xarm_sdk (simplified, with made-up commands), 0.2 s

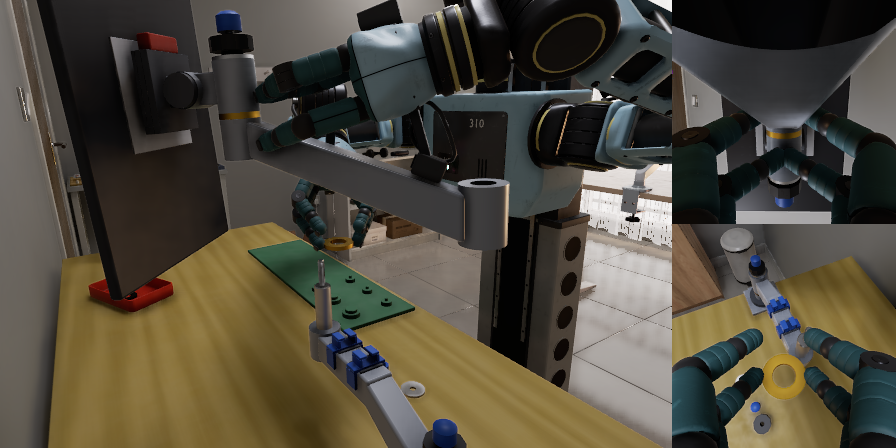R 533 200 1019, 29 67 -69, 92 -40 0, 31, tips 19 -24 131, 19 23 131, -19 25 131, -19 -25 131. L 649 302 1166, 70 -65 -28, 69 73 2, 25, tips 20 20 129, 19 -21 131, -19 -5 124, -19 5 124. Base. Camera 794 665 1180, -47 -84 -27, -87 49 -4
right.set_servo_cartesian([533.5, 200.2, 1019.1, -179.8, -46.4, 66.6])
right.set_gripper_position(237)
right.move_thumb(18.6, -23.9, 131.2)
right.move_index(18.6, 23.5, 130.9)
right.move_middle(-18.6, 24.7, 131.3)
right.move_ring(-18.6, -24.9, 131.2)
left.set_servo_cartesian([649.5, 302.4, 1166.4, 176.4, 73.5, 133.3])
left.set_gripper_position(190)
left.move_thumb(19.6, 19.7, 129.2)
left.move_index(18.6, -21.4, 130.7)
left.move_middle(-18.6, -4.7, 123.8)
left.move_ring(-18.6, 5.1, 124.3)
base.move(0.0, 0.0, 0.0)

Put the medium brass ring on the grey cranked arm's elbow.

right.set_servo_cartesian([565.5, 227.5, 1036.0, -180.2, -47.0, 68.8])
right.set_gripper_position(240)
right.move_thumb(18.6, -24.1, 131.2)
right.move_index(18.6, 23.8, 131.0)
right.move_middle(-18.6, 15.7, 128.3)
right.move_ring(-18.6, -15.9, 129.2)
left.set_servo_cartesian([647.3, 301.9, 1171.4, 175.6, 75.0, 132.4])
left.set_gripper_position(77)
left.move_thumb(18.6, -7.8, 115.2)
left.move_index(18.6, 21.3, 103.0)
left.move_middle(-18.6, 17.7, 108.3)
left.move_ring(-18.6, -18.8, 107.2)
